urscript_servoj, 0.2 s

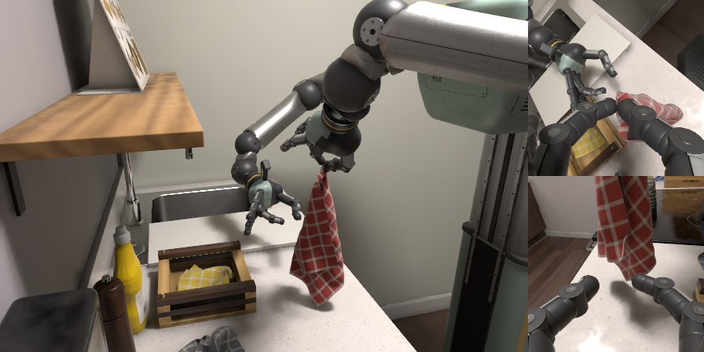R joints 59 36 -86 69 -42 57 113, 517 -37 1065, -25 95 -21, 97 26 1, 29, tips 0 -24 144, 23 101 131, 0 22 146, -23 101 129. L joints 79 53 -70 105 -71 31 96, 489 105 1246, -16 -70 -70, -64 61 -46, 0, tips 0 10 145, 23 -78 145, 0 -6 146, -23 -79 145. Torso joints 939. Base. Camera 774 753 1465, -23 -91 -33, -97 25 -1
servoj([1.0219, 0.6303, -1.4953, 1.1960, -0.7369, 1.0019, 1.9696]) # right
rq_move(197) # right
set_thumb([0.000, -0.024, 0.144]) # right
set_index([0.023, 0.101, 0.131]) # right
set_middle([0.000, 0.022, 0.146]) # right
set_ring([-0.023, 0.101, 0.129]) # right
servoj([1.3722, 0.9202, -1.2170, 1.8342, -1.2421, 0.5364, 1.6731]) # left
rq_move(255) # left
set_thumb([0.000, 0.010, 0.145]) # left
set_index([0.023, -0.078, 0.145]) # left
set_middle([0.000, -0.006, 0.146]) # left
set_ring([-0.023, -0.079, 0.145]) # left
set_torso([0.939])
set_base([0.000, 0.000, 0.0000])

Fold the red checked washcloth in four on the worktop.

servoj([1.0034, 0.6172, -1.4686, 1.2219, -0.7306, 0.9606, 1.9875]) # right
rq_move(194) # right
set_thumb([0.000, -0.024, 0.145]) # right
set_index([0.023, 0.102, 0.129]) # right
set_middle([0.000, 0.023, 0.147]) # right
set_ring([-0.023, 0.101, 0.130]) # right
set_thumb([0.000, -0.017, 0.129]) # left
set_middle([0.000, 0.033, 0.118]) # left
set_ring([-0.023, -0.080, 0.144]) # left
set_base([0.000, 0.000, -0.0001])
